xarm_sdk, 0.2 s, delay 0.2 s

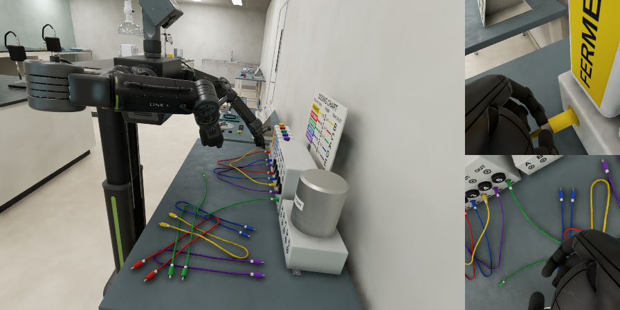R 324 -249 367, -24 92 -32, 42 -19 -89, 10, tips 14 23 90, 15 56 92, 5 37 63, -8 34 55, -18 33 50. L 583 477 36, 41 -19 -89, -2 -98 21, 0, tips 15 -30 90, 17 -46 91, 5 -37 56, -9 -34 50, -18 -34 45. Base. Camera 406 -977 628, -2 91 -41, 99 6 9
right.set_servo_cartesian([324.5, -248.9, 367.1, -109.6, -20.0, 21.6])
right.set_gripper_position(109)
right.move_thumb(14.2, 23.3, 90.2)
right.move_index(14.5, 55.8, 91.7)
right.move_middle(5.4, 36.5, 62.7)
right.move_ring(-8.3, 33.9, 55.2)
right.move_little(-18.1, 32.7, 49.7)
left.set_servo_cartesian([582.9, 476.7, 35.9, 167.0, -23.7, 4.4])
left.set_gripper_position(0)
left.move_thumb(15.2, -30.4, 89.6)
left.move_index(17.4, -46.3, 90.9)
left.move_middle(5.1, -36.6, 56.4)
left.move_ring(-8.8, -34.5, 49.6)
left.move_little(-18.5, -34.1, 44.9)
base.move(0.0, 0.0, 0.0)

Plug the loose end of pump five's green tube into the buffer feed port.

right.set_servo_cartesian([324.7, -249.0, 367.0, -109.7, -20.0, 21.5])
right.set_gripper_position(110)
right.move_thumb(14.2, 23.2, 90.2)
right.move_index(14.0, 55.9, 91.7)
right.move_middle(5.4, 36.5, 62.8)
right.move_ring(-8.3, 33.9, 55.0)
right.move_little(-17.6, 32.8, 49.8)
left.set_servo_cartesian([584.2, 476.5, 36.4, 167.0, -23.6, 4.2])
left.set_gripper_position(123)
left.move_thumb(14.8, -22.7, 90.5)
left.move_index(13.7, -55.8, 91.6)
left.move_middle(5.1, -36.2, 62.2)
left.move_ring(-8.8, -34.2, 55.3)
left.move_little(-17.3, -32.8, 49.1)
base.move(-0.2, 0.0, 0.0)
